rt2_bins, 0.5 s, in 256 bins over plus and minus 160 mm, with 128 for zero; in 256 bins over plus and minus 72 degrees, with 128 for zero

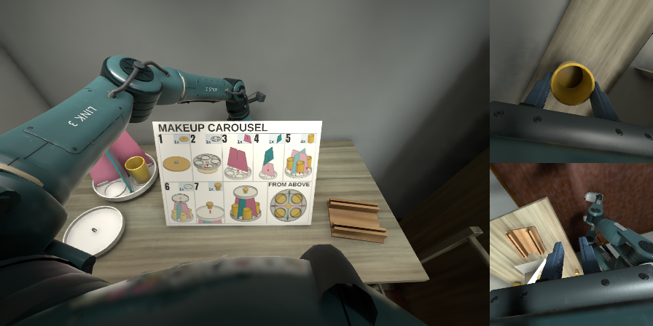R 317 -377 241, -7 25 -97, -97 -25 0, 25. L 647 196 79, 17 -21 -96, -78 -62 0, 57. Base. Head 19 48. Camera 104 26 584, 63 22 -74, 33 -95 0

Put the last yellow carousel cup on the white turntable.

0 128 128 128 128 128 128 197 104 148 207 128 128 128 130 128 128 128 128 128
